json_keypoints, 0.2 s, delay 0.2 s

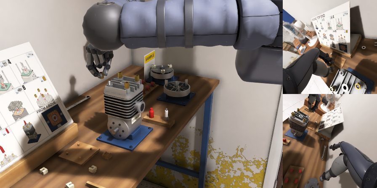R 600 -326 1092, 0 0 -100, 48 88 0, 96, tips 15 -12 123, 24 104 125, 7 106 125, -10 40 66, -21 39 59. L 520 24 1047, 0 -1 -100, -72 -70 0, 5, tips 15 -36 124, 24 -55 126, 6 -56 125, -10 -42 56, -22 -41 51. Base. Camera 176 841 1380, 24 -88 -42, -97 -25 -1
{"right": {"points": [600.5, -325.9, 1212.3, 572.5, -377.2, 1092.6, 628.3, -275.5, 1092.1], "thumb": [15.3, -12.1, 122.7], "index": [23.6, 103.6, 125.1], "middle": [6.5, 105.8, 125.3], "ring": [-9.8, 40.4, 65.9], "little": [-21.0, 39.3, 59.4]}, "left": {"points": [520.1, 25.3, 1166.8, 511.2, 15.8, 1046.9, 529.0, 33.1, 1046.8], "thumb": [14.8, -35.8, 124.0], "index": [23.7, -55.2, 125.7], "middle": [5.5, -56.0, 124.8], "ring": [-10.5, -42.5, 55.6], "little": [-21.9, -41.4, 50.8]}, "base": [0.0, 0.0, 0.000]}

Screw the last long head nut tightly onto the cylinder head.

{"right": {"points": [600.3, -326.1, 1212.1, 572.4, -377.3, 1092.3, 628.1, -275.6, 1091.9], "thumb": [15.2, -12.2, 122.7], "index": [23.7, 105.3, 124.4], "middle": [6.6, 106.0, 125.3], "ring": [-9.8, 40.5, 66.0], "little": [-20.6, 39.3, 59.3]}, "left": {"points": [505.9, -1.3, 1161.8, 500.1, -10.2, 1041.9, 511.0, 6.6, 1041.8], "thumb": [15.9, -43.2, 121.8], "index": [22.8, -50.4, 124.1], "middle": [5.5, -53.2, 123.7], "ring": [-10.7, -42.8, 55.3], "little": [-21.5, -41.4, 50.7]}, "base": [0.1, 0.0, 0.000]}
